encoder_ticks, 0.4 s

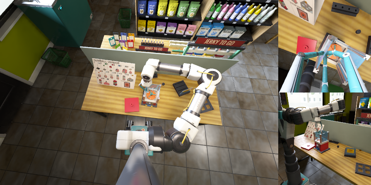R joints 107 34 -105 110 -81 80 -6, 429 -48 245, 1 0 -100, -19 -98 0, 0, tips 0 -7 199, 6 4 198, -3 4 199. Torso joints 365. Base. Camera 59 -5 1125, 36 1 -93, 3 -100 0
3264,2434,856,3300,1126,2957,1985,0,0,-7,199,6,4,198,-3,4,199,365,0,0,2048

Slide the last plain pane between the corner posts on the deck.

3264,2434,856,3300,1126,2957,1985,22,0,-20,199,17,10,199,-15,10,199,365,0,0,2048
